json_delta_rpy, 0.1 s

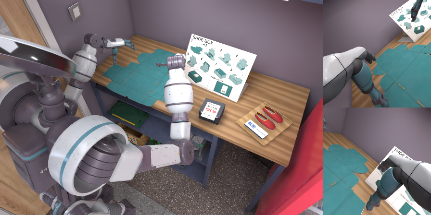R 810 12 1013, 20 10 -97, 92 33 22, 119, tips 21 -14 152, 30 130 154, 6 130 154. L 756 421 994, 26 -9 -96, -92 28 -27, 119, tips 21 25 145, 30 -135 151, 6 -136 151. Base. Camera -82 -587 1953, 49 42 -77, 60 -80 -6

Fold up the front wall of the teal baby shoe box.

{"right": {"position": {"x": 6.9, "y": 20.7, "z": -4.1}, "rotation": {"roll": 0.5, "pitch": -1.7, "yaw": 3.3}}, "left": {"position": {"x": 19.0, "y": 8.7, "z": -7.9}, "rotation": {"roll": -0.2, "pitch": -1.4, "yaw": -1.5}, "thumb": {"thumb_x": 0.0, "thumb_y": -3.0, "thumb_z": 2.5}, "index": {"index_x": 0.0, "index_y": 3.1, "index_z": 2.1}, "middle": {"middle_x": 0.0, "middle_y": 3.3, "middle_z": 2.1}}}
